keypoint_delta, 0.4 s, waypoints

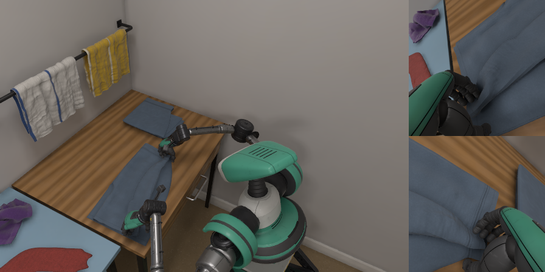R -86 1083 1003, 12 99 -6, -80 13 58, 45, tips 15 17 124, 21 77 125, 4 77 125, -13 77 122, -27 79 109. L -161 1078 604, 14 99 -3, 96 -15 -25, 45, tips 15 -17 124, 21 -77 126, 4 -77 125, -13 -77 121, -28 -79 109. Base. Camera 1952, 6 67 74, 100 -9 0

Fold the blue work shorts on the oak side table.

R543499479499500503507500498t500500500i500499500m500500500r500500500l500500500 L542502476546474488544503489t500501500i500500499m500499500r501501500l500500500 B500500500
